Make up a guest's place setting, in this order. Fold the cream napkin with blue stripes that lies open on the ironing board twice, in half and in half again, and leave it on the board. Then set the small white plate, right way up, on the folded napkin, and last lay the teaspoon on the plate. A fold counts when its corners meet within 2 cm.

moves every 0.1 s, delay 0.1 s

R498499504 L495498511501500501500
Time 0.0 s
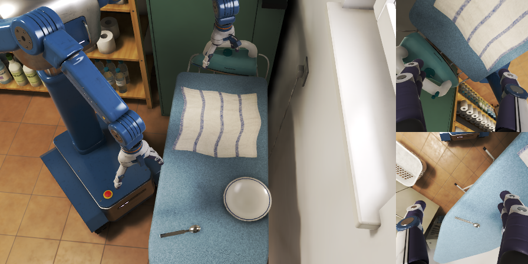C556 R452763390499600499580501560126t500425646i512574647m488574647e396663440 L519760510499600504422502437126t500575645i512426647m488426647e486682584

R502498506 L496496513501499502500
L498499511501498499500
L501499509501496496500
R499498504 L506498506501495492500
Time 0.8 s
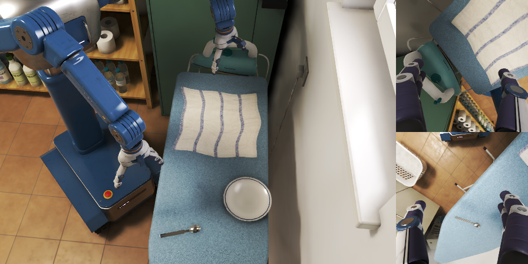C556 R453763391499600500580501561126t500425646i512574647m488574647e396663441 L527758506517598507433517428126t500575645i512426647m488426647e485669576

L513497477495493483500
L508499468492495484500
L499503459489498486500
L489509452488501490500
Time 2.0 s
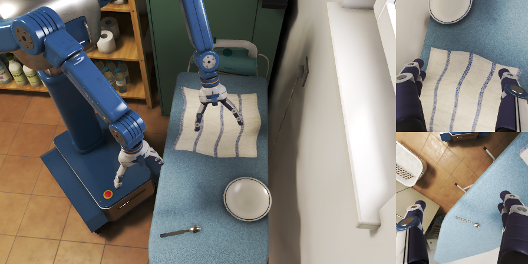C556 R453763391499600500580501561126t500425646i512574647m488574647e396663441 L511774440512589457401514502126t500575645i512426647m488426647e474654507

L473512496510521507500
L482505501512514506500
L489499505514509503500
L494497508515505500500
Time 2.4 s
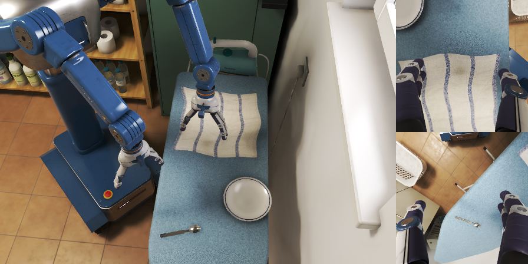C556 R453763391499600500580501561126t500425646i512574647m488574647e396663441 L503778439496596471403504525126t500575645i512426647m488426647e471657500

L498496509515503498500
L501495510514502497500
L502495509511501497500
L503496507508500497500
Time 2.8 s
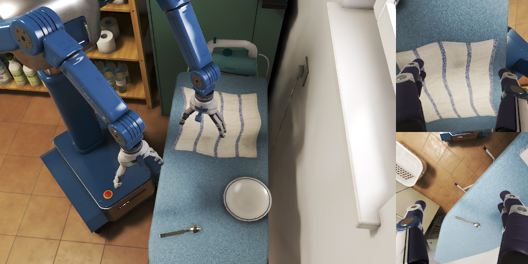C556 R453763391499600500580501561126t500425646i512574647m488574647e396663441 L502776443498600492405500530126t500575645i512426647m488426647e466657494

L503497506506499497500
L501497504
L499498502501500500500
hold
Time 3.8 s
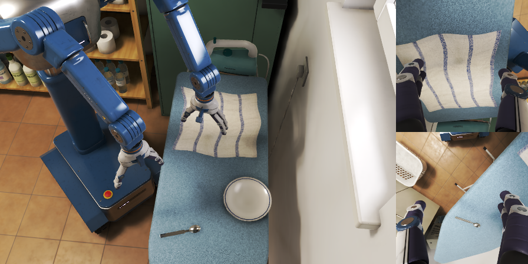C556 R453763391499600500580501561126t500425646i512574647m488574647e396663441 L503776445500600500404500529126t500575645i512426647m488426647e464657493

hold
R497498503500502499500t500507500i500492500m500492500 L499501502
R495498502500507499500t500512500i500488500m500488500 L499504502
R494496499500513500500t500511500i500489500m500489500 L499507501
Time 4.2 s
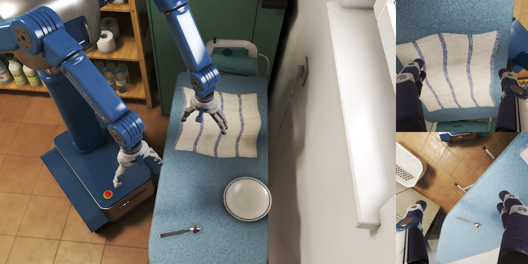C556 R452763390500600500582500557118t500431646i512567647m488567647e396662441 L504776445500600500404500529126t500575645i512426647m488426647e464658492

R491496497501519500500t500509499i500490499m500490499 L499511501
R488495495501524500500t500507500i500489500m500489500 L498515502
R487495494500527499500t500506500i500489500m500489500 L499518502
R486495494500528500500t500506500i500488500m500488500 L499520501
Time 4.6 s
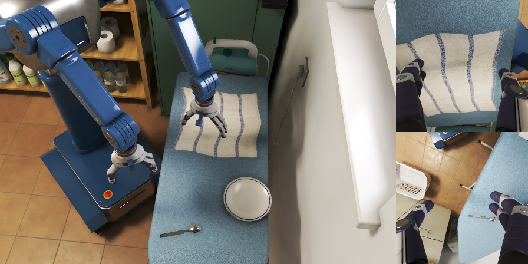C556 R449761388500600500595500530098t500441646i512555647m488555647e394661439 L503782445500600500404500529126t500575645i512426647m488426647e465660491

R487494494500529500500t500507500i500489500m500489500 L499520502
R486494494500529500500t500507500i500489500m500489500 L498519502
R486494494500528500500t500508500i500488500m500488500 L499516502
R486494493500529500500t500509500i500488500m500488500 L499514501
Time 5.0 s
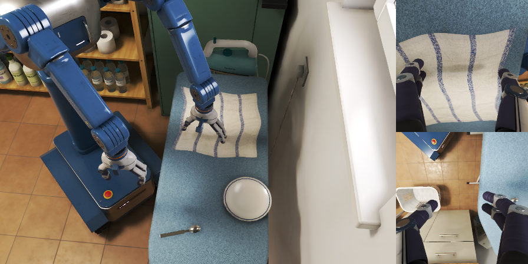C556 R443759383500600500598500483074t500450646i512541647m488541647e390657436 L504791445500600500404500529126t500575645i512426647m488426647e468668488

R487495493500529500500t500509500i500488500m500488500 L498512502
R487495493500529500500t500509500i500495500m500495500 L498510502
R487494494500528500500t500509500i500495500m500495500 L499508502
R488495495500525500500t500512500i500497500m500497500 L499506501
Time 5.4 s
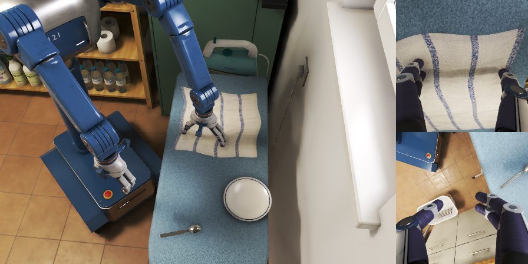C556 R437757379500600500581500442054t500460646i512531647m488531647e386655433 L503797445500600500404500529126t500575645i512426647m488426647e469672486

R490496496500521500500t500501500i500498500m500498500 L499504502
R492496498499516500500t500508498i500492498m500492498 L499502502
R495497499499510500500t500505500i500499500m500499500 L499501502
R498498501500505500500t500511498i500493499m500493499
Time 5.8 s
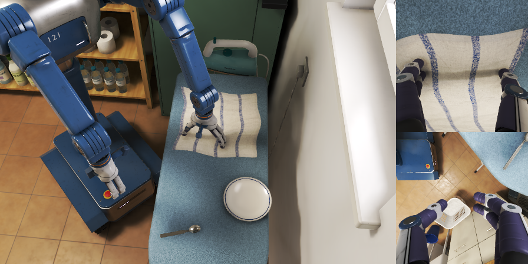C556 R434756377500600500566500424042t500467645i512526646m488526646e384654432 L503798445500600500404500529126t500575645i512426647m488426647e469673486

Rt500502501i500502501m500502501
R499499503i500502500m500502500
hold
Rt500499500 L499501502
L499502502
L499503502
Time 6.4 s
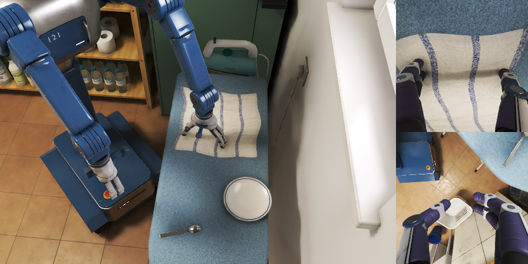C556 R434756377500600500563500423040t500471646i512527646m488527646e384654432 L503798445500600500404500529126t500576645i512426647m488426647e469673486

hold
hold
L498502499500499499500
L497502496500497499500t500499501
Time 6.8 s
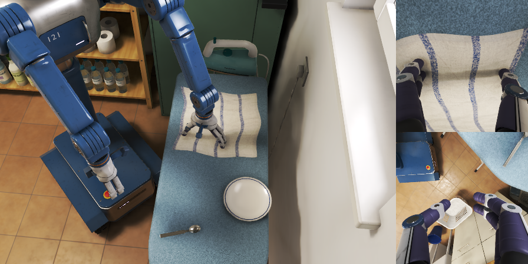C556 R434756377500600500563500423040t500471646i512528646m488528646e384654432 L503798445500600500404500529126t500576645i512426647m488426647e469673486

L496502492500495499500
L495501487500493500500t500498501
L494501483500490500500t500497501
L494501480500489499500t500497501
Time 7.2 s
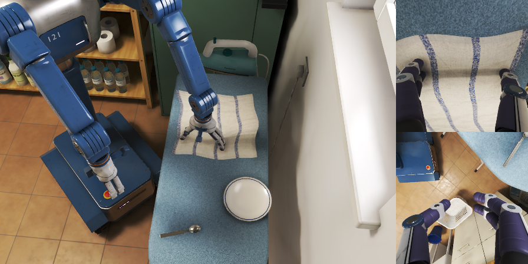C556 R434756377500600500563500423040t500471646i512528646m488528646e384654432 L502798440500600501402500519126t500576645i512425646m488426646e467675483

L495501479499488499500
L495501479499488500500t500497501
L496501479499488500500
L497501478499488499500i500501501
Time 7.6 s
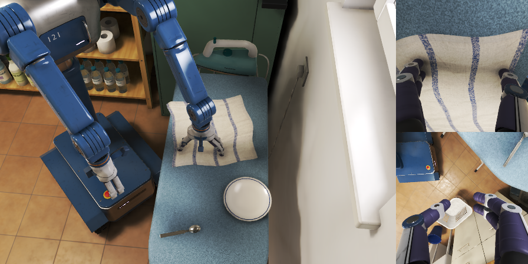C556 R434756377500600500563500423040t500471646i512528646m488528646e384654432 L501798432500600501400500505126t500575645i512425646m488426646e464679480

L498501478500488499500m500501501
L497502480500488500500
L497503483500488500500
L497505485501488500500i500502501
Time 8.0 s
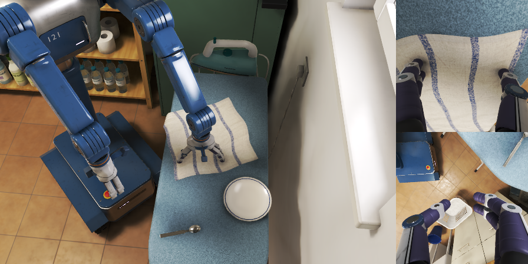C556 R434756377500600500563500423040t500471646i512528646m488528646e384654432 L501798423500600501401500487126t500575645i512424646m488425647e462685476

L496507488500488500500i500503500m500502500
R500500501 L495509490499488500500
L496510492498488499500m500502500
L496511494497488499500
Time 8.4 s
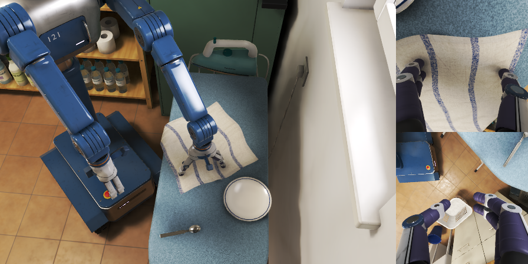C556 R434756377500600500563500423040t500471646i512528646m488528646e384654432 L503798412501600497405501468126t500575645i512427647m488426646e462694474

L495511497497489498500
L495511501497491498500i500499500
L493512505498494499500i500498500
L492512509500496499500
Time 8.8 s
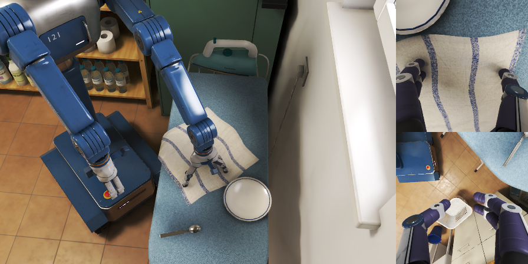C556 R434756377500600500563500423040t500471646i512528646m488528646e384654432 L505798405506599489410501457126t500575645i512427647m488426646e461696474

L490512513
hold
hold
hold
Lm500500501
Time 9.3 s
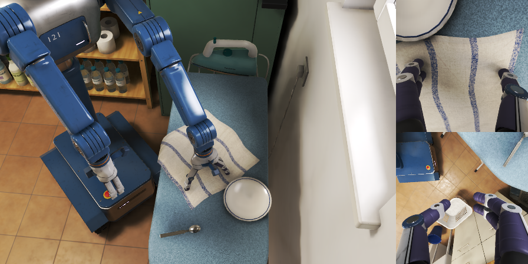C556 R434756377500600500563500423040t500471646i512528646m488528646e384654432 L506798404508599488411502455126t500575645i512426647m488427646e461697473

L487512519t500495501i500505500m500506501
L488508519t500487500i500512500m500512500
L488504519
L488499518t500490499i500511499m500510499
L488496518503500502500t500493499i500511499m500510499
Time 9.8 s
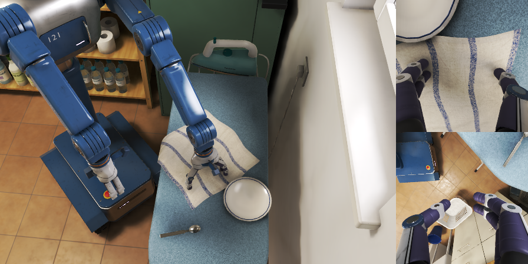C556 R434756377500600500563500423040t500471646i512528646m488528646e384654432 L506797404508599488411502455111t500564646i512436647m488437647e461695473

L486499519503502502500t500495500i500511500m500511500
L485503518504506502500t500495500i500512500m500512500
L483504517505511502500t500494500i500511500m500512500
L481501516505516502500t500492500i500505500m500505500
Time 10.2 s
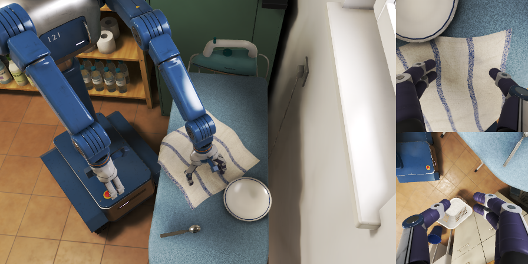C556 R434756377500600500563500423040t500471646i512528646m488528646e384654432 L505792404508599487409502459092t500557646i512449646m488449647e460691474

L478497516505521502500t500492500i500505500m500505500
L475494516505524501500t500491500m500502500
L475492515505526501500i500509500m500509500
L476492513505526501500t500499500i500501500m500501500
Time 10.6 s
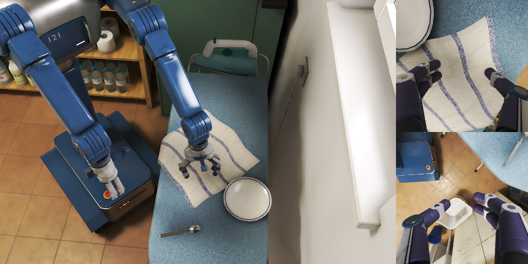C556 R434756377500600500563500423040t500471646i512528646m488528646e384654432 L500788405506599489401504487075t500548646i512456646m488456647e457684473

L477491512504526501500t500498500
L478490511504527501500
L478489509504527501500
L478489509504526500500
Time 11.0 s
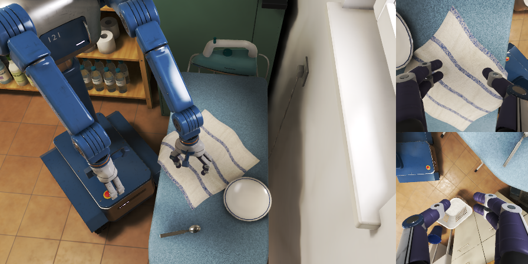C556 R434756377500600500563500423040t500471646i512528646m488528646e384654432 L491782407502600492405505531070t500545646i512457646m488458647e451676473

L478489509504527500500
L478489508504526500500
L481489506503523500500
L484489504502520500500
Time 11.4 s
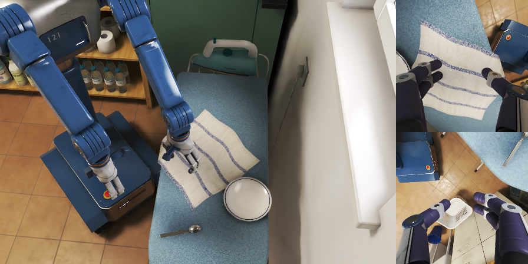C556 R434756377500600500563500423040t500471646i512528646m488528646e384654432 L484778410501600497421503561070t500544646i512457646m488457647e446671473

L488492504502515501500
L491495503501509501500
L494497502500504501500
L496498502
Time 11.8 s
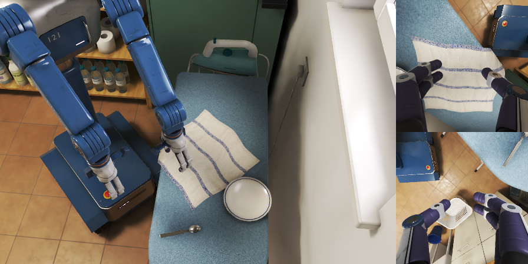C556 R434756377500600500563500423040t500471646i512528646m488528646e384654432 L480775411501600499437501577070t500544646i512457646m488457647e443669473

hold
hold
L497503502
L497509501
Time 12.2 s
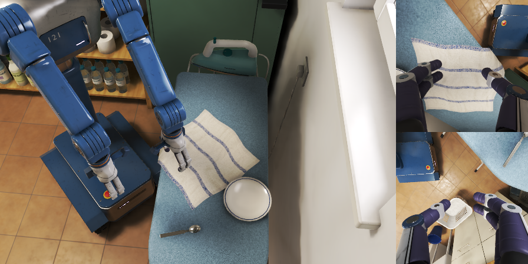C556 R434756377500600500563500423040t500471646i512528646m488528646e384654432 L480775411500600499437501578070t500544646i512457646m488457647e443669473

L497518501
L498524502
L498529502
L497529501
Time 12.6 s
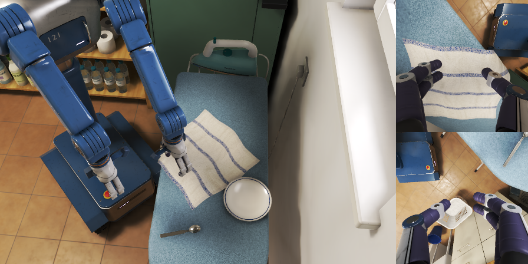C556 R434756377500600500563500423040t500471646i512528646m488528646e384654432 L480786411500600499437501578070t500544646i512457646m488457647e445676471

L497527502500499500500
L497520502
L497515502499500500500
L497510502
